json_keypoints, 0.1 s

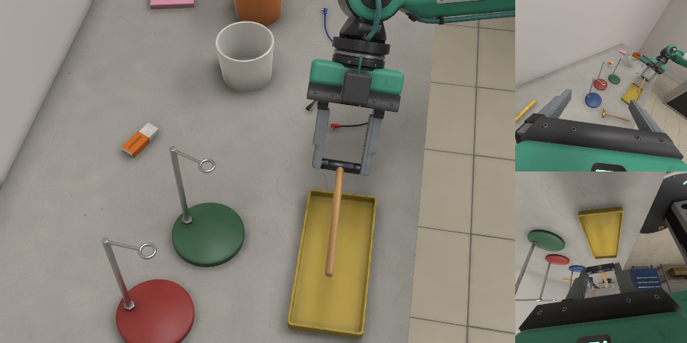R 451 -474 130, 13 66 -74, -99 9 -10, 49. L 588 -4 313, 33 -81 -48, -90 -43 10, 110. Camera 492 119 888, 7 -60 -80, -100 -6 -4
{"right": {"points": [435.1, -553.3, 218.9, 485.2, -476.9, 133.9, 416.8, -470.8, 126.9]}, "left": {"points": [548.4, 94.2, 370.1, 530.1, -31.4, 319.9, 646.8, 24.3, 306.3]}}

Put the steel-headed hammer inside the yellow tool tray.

{"right": {"points": [438.2, -556.4, 176.8, 478.4, -480.0, 88.4, 419.6, -473.4, 87.1]}, "left": {"points": [548.2, 94.3, 370.0, 529.9, -31.3, 320.0, 646.6, 24.4, 306.4]}}
